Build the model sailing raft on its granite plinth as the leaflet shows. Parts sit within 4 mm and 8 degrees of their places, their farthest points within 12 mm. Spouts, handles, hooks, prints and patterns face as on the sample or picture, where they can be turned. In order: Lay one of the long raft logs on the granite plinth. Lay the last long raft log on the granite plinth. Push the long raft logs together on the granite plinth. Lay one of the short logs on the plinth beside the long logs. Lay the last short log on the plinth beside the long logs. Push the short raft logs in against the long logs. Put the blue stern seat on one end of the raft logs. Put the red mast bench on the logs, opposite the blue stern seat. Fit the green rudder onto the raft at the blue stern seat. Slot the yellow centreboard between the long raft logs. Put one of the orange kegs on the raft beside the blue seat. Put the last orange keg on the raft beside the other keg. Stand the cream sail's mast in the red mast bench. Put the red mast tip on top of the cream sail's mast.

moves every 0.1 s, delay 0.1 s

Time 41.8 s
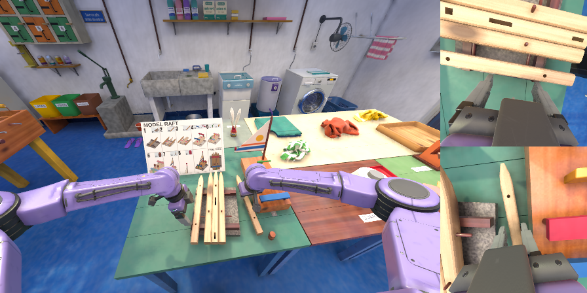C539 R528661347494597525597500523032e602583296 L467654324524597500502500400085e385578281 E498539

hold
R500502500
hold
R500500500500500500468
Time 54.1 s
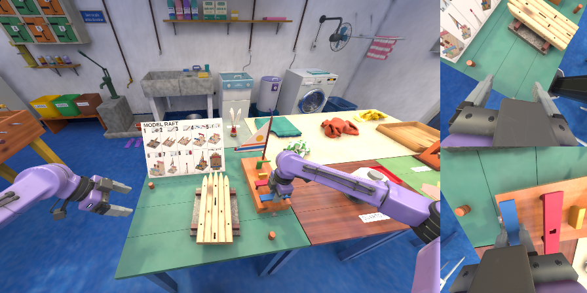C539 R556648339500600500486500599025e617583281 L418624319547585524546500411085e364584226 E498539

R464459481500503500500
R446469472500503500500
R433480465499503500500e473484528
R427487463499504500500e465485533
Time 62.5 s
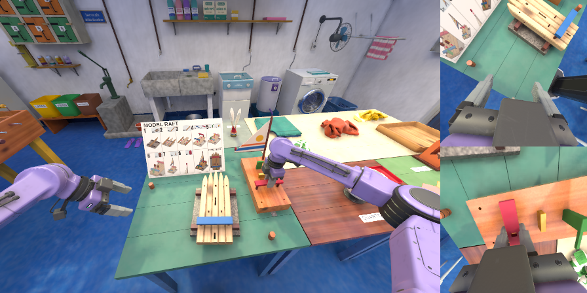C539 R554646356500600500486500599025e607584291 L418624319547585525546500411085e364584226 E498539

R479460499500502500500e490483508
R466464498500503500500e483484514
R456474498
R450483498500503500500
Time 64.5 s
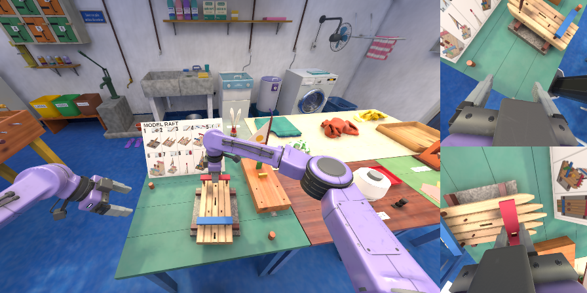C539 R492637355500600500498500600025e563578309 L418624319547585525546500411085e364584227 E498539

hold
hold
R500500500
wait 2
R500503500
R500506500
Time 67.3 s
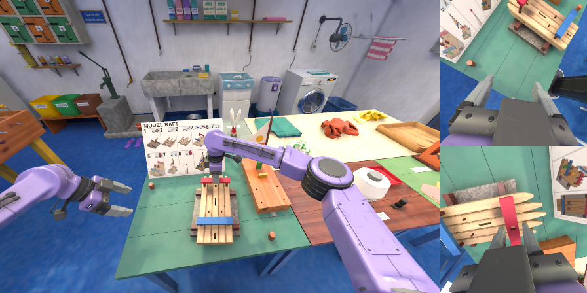C539 R494636355500600500498500600038e564578309 L418624319548584525546500411085e364584226 E498539

R544485518500497500500e527499496
R548491521500497500500e526500496
R554493525500497500490e527501495
R561494531500497500500e526502494
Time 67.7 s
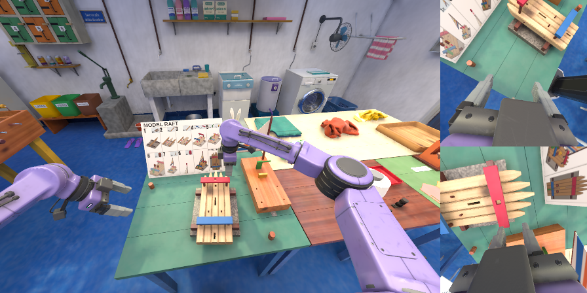C539 R508630362499600500495500600038e572576308 L418624319547585525546500411085e364584226 E498539

R568495537500496499500e522505494
R572497541500496499500e515505496
R573499543500496499500e507506499
R569505543501496500500e502507499
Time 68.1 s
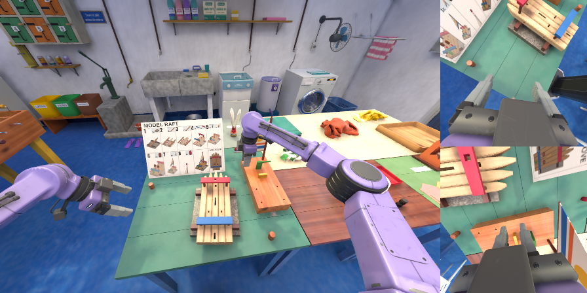C539 R530629374499600500490500600028e580578306 L418624319547585525546500411085e364584227 E498539

R562510539501496500500e493508503
R543519527e492510503
R524523515501498499500e495511502
R509519506
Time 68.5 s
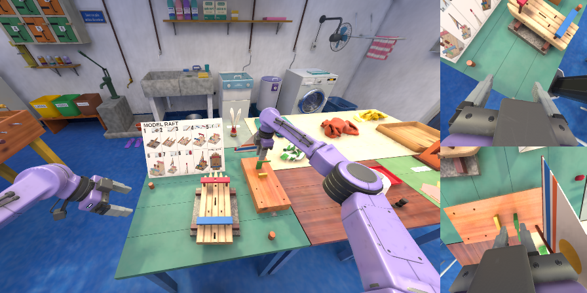C539 R549632386499600500487500599028e579580307 L418624319547585525546500411085e364584226 E498539

hold
hold
hold
hold
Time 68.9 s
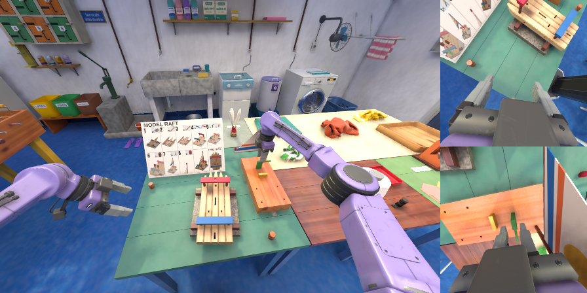C539 R550636387500600501486499599028e578582307 L418624319547585525546500411085e364584227 E498539

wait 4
R500506500
R500513500499500500500
R500520500
R499523501
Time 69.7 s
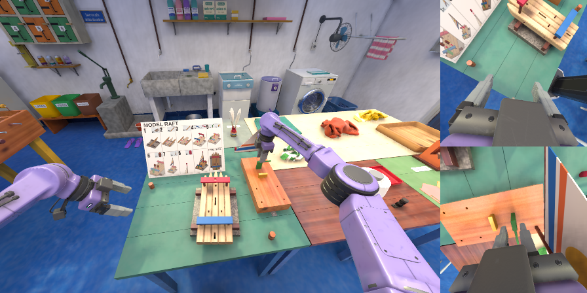C539 R550638387500600501486499599028e578583307 L418624319547585525546500411085e364584227 E498539

R500522501
R500520500
R500513500
hold
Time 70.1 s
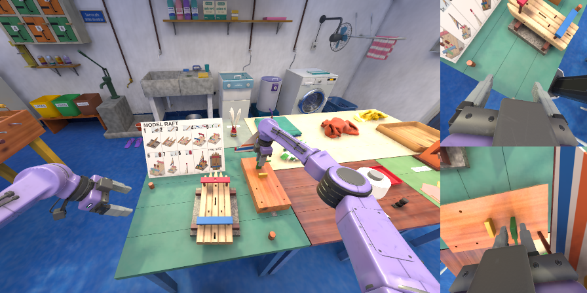C539 R550645387500600500486500599028e577585307 L418624319547585525546500411085e364584226 E498539

hold
hold
R500500499500500500473
hold
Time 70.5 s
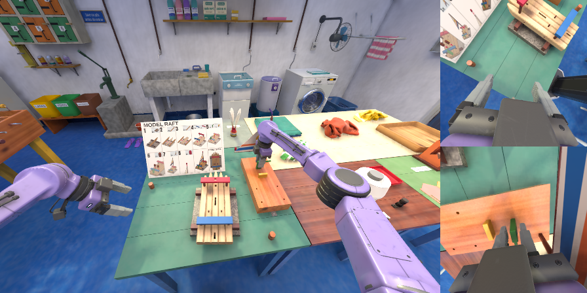C539 R550646387500600500486500599028e577586307 L418624319547585525546500411085e364584227 E498539

hold
hold
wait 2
R500490500
R500479500
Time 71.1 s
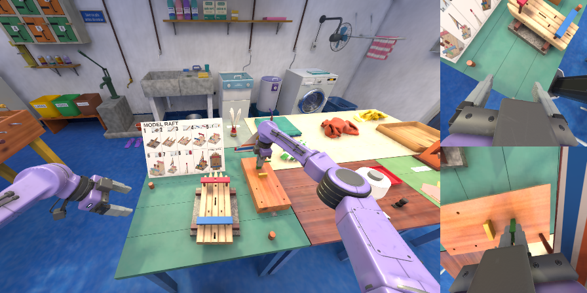C539 R550646387500600500486500599011e577586307 L418624319547585525546500411085e364584226 E498539

R500466500500499501500e502487500
R500457499500498500500e502485500
R497449495500491500500
R492446488500484500500
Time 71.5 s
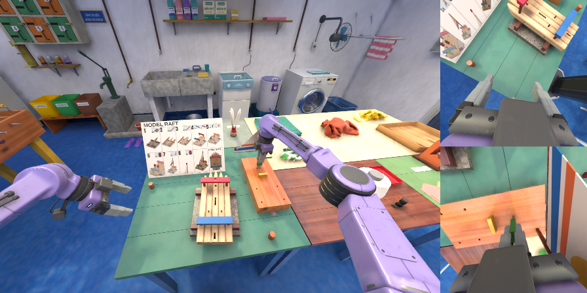C539 R550638387499600500485499599011e578583307 L418624319547585525546500411085e364584227 E498539

R480453471500476500500
R468466452500473500500e532489489
R459479438500471500500
R455488431499472500500
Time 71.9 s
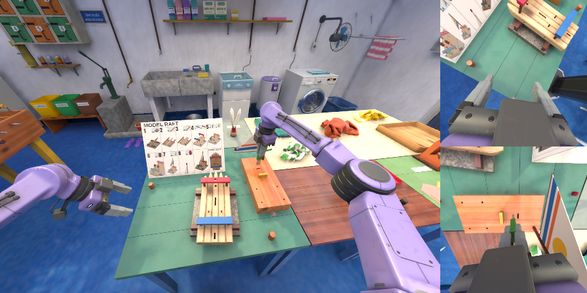C539 R545623379500600501464499593011e584577305 L418624319548585524546500411085e364584226 E498539

R454492429499472500500
R453494428498473500500e512496494
R452495428498473500500e507497496
R453495428499473500500e499496500
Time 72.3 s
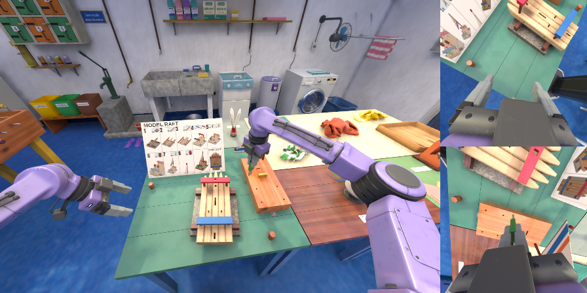C539 R530619357500600502437499577011e592575301 L418624319548585524546500411085e364584227 E498539

R452494428499472500500e493496503
R452494428499472500500e489495505
R452494428499472500500e482495508
R453495429499472500500e475494510
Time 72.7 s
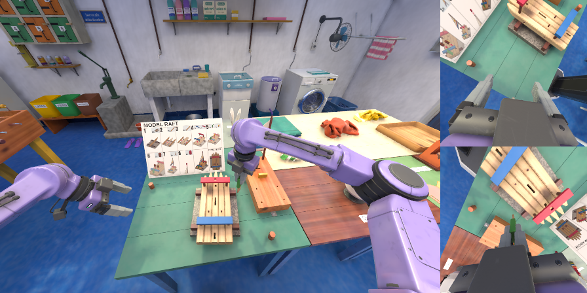C539 R515617334500600501416499555011e591573301 L418624319547585524546500411085e364584227 E498539

R453498429499472500500e468496512
R454504431499471500500
R463520444499471500500
R474536460499473500500
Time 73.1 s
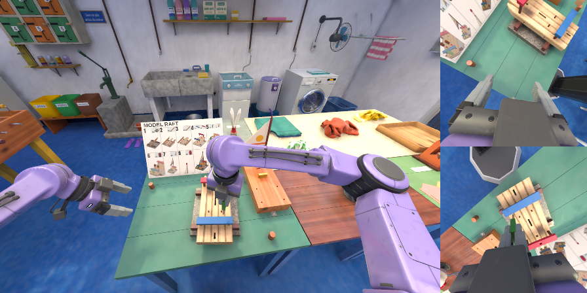C539 R500616311500600501403500526011e582572305 L418624319547585525546500411085e364584227 E498539

R486542478499480500500e486535507
R494537490499487501500
R499523496
hold
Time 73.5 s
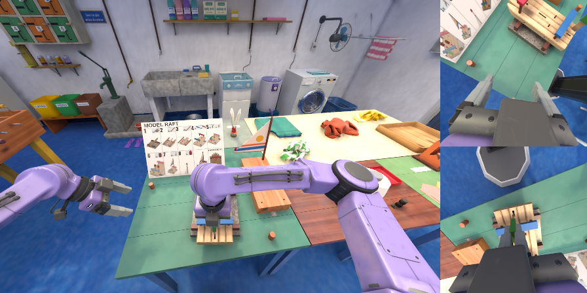C539 R493628301501600500400501501011e576581307 L418624319548585525546500411085e364584226 E498539

hold
R500501500
hold
hold
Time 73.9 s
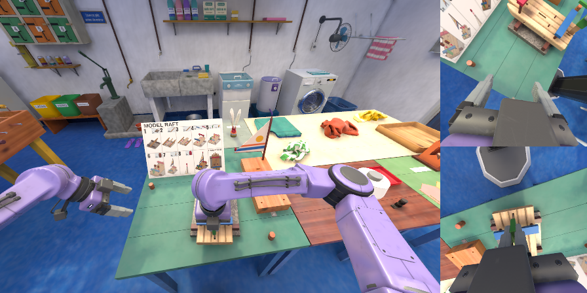C539 R493631301500600500400500499011e577584307 L418625319547585525546500411085e364584227 E498539

hold
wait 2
R500502500501500500500
R499504500
R500507499
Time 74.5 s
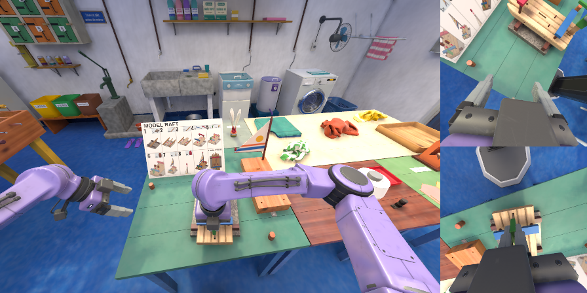C539 R493631301500600500400500499011e577584307 L418624319547585525546500411085e364584226 E498539

R500507499
R500508500
R500507500
R500506500
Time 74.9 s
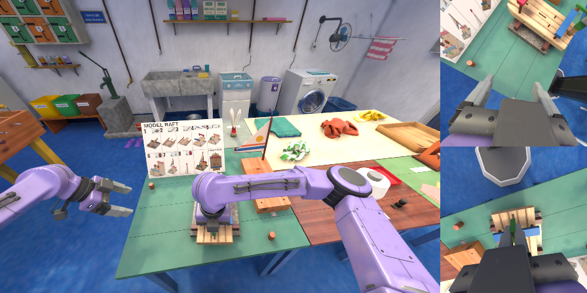C539 R493633301500600501400500499011e576585307 L418624319547585525546500411085e364584227 E498539

hold
hold
hold
R500508501
R500514500
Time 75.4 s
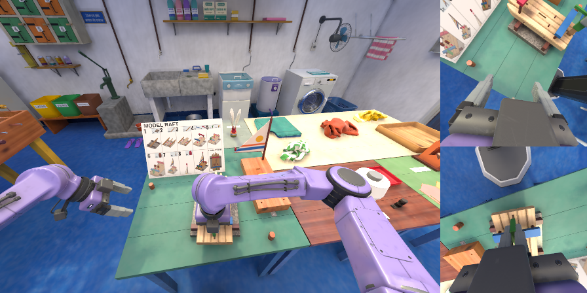C539 R493634301500600501400500499011e576586307 L418624319547585525546500411085e364584227 E498539

R500520500
R500521500e500518498
R500519500
R500517500
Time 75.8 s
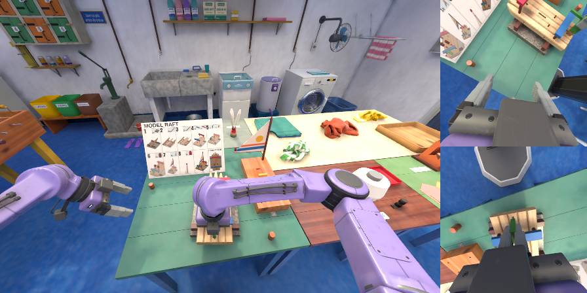C539 R493638301500600501400500499011e576588307 L418624319547585525546500411085e364584227 E498539

R500515500
R500513500
R500510500
hold
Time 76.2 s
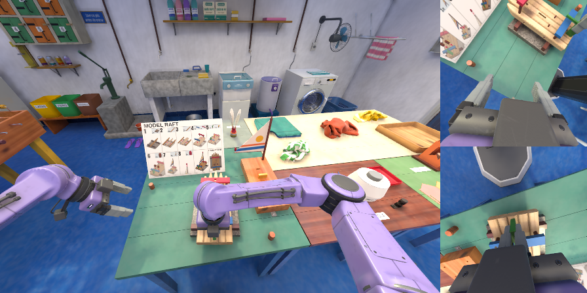C539 R493642301500600501400500499011e577592307 L418624319547585525546500411085e364584227 E498539

hold
hold
R500504500
R500501500500500500513
hold
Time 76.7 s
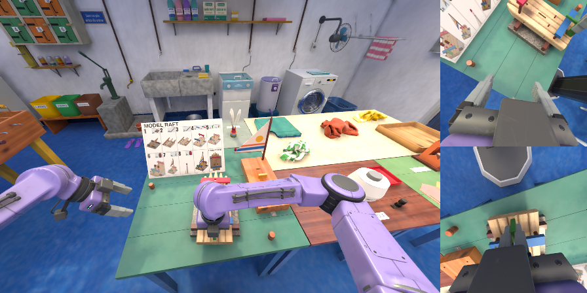C539 R493643301500600501400500499016e577592307 L418625319547585525546500411085e364584227 E498539

hold
hold
R500497500
R500490500
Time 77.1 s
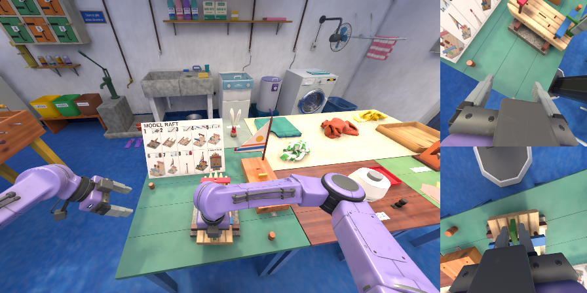C539 R493643301500600501400500499024e577592307 L418624319547585525546500411085e364584227 E498539

R501480501500501500500
R504469505500508500500e504479501
R510465512500516500500
R524473528500524500500
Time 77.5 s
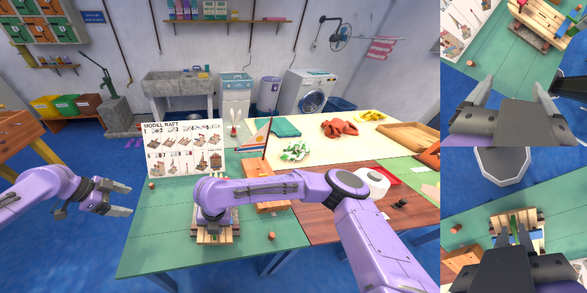C539 R494636301500600501400500503024e577588307 L418625319548585525546500411085e364584226 E498539

R537486544500530500500
R547499555500532500500e541497485
R551506560500532500500e538504484
R553509560500532500500e535507483
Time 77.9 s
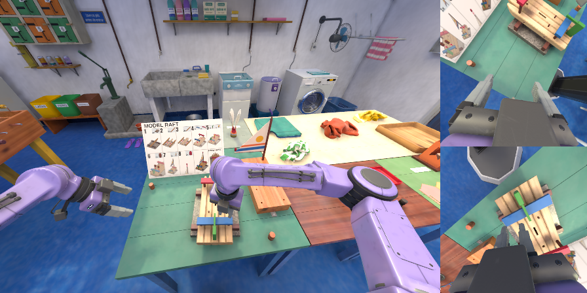C539 R505631315500600501406500535024e586582304 L418625319548584525546500411085e364584226 E498539

R552510561500531500504e529504485
R552510561500531500500e524504486
R552510561500531500500e518504489
R553510561500532500500e511505493
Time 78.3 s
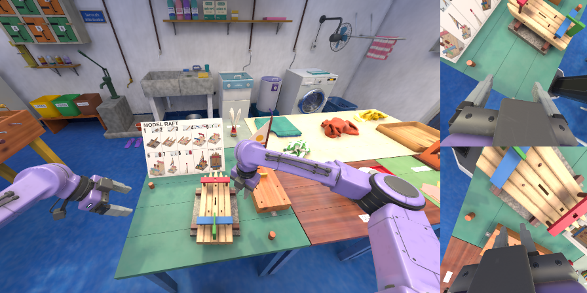C539 R522634335500600500424500565028e597583299 L418624319547585525546500411085e364584227 E498539

R553510561500532500500
R552509561500532500500
R551509561501532499500
R547510557501531499500e491503505
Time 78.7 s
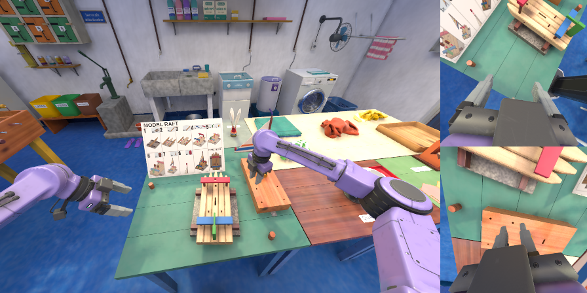C539 R538637355499600499452500588028e599584297 L418624319547585525546500411085e364584226 E498539

R541513550501528499500e487505508
R528516534500522500500e489508506
R516519519501515500500
R506514508501509500500
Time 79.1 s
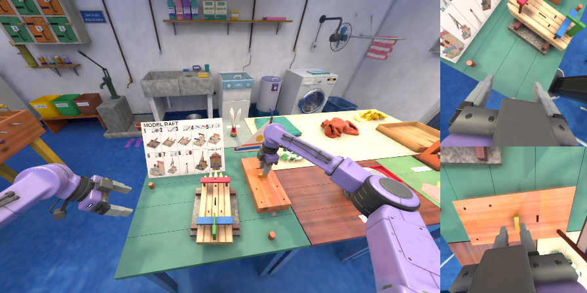C539 R551641371499600499481501598028e596585299 L418624319547585525546500411085e364584226 E498539

hold
R500503501
hold
hold
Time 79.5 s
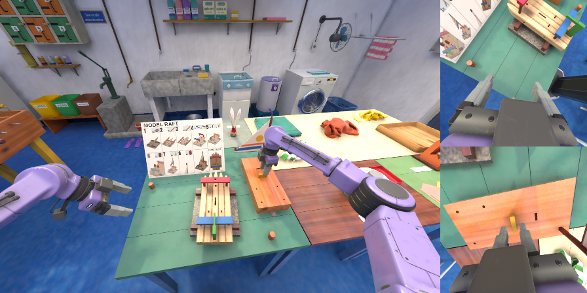C539 R552644372500600500486500599028e595587300 L418624319547585525546500411085e364584227 E498539

hold
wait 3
R500509500
R500519500
R500527499
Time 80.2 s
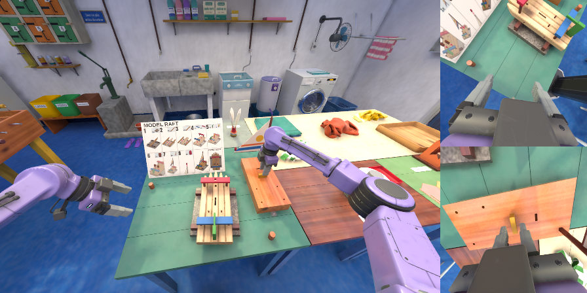C539 R552645372500600500486500599028e595587300 L418624319547585525546500411085e364584227 E498539

R500527500
R499519500
hold
R500503500
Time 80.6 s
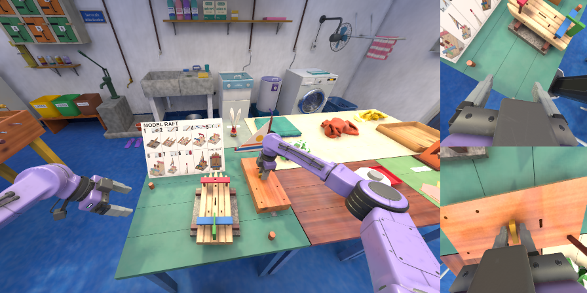C539 R552653372500600500486500599028e595590300 L418624319547585525546500411085e364584226 E498539

hold
hold
R500500500500500500473
hold
hold
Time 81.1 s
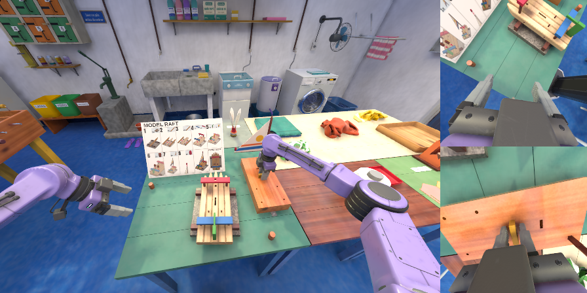C539 R552654372500600500486500599012e595590300 L418624319547585525546500411085e364584226 E498539

hold
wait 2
R500489500
R500478500e501494501
R501465500e502487501
